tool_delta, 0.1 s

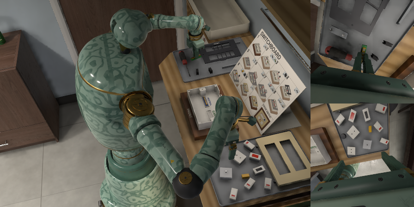R 153 1046 715, 0 100 0, 21 0 -98, 110. L 94 1161 1386, 1 100 1, 40 1 -91, 7. Base. Camera 1242, -8 74 67, 99 11 0

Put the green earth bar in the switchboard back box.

R500500500 L484548488500499481493 B500500500
